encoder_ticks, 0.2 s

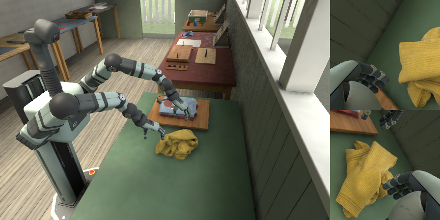R joints 133 9 56 100 45 -1 -15, 531 6 917, 1 -1 -100, 95 33 0, 70, tips 12 -2 104, 18 81 105, 3 81 105, -10 82 102. L joints 135 -12 -24 80 -35 -14 7, 641 181 921, 1 0 -100, -97 25 -1, 52, tips 13 -7 105, 18 -72 105, 3 -72 105, -10 -72 102. Torso joints 607. Base. Camera 765 -716 1610, -19 80 -58, 98 22 -2
3566,2148,2681,3191,2561,2032,1873,70,12,-2,104,18,81,105,3,81,105,-10,82,102,3581,1910,1777,2964,1650,1890,2128,52,13,-7,105,18,-72,105,3,-72,105,-10,-72,102,607,0,0,2048

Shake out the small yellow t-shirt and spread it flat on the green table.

3536,2133,2669,3176,2538,2051,1857,71,13,-2,105,18,81,105,3,82,105,-10,81,102,3543,1912,1787,2927,1661,1895,2130,53,13,-7,104,18,-72,105,4,-72,105,-10,-72,102,607,0,0,2048
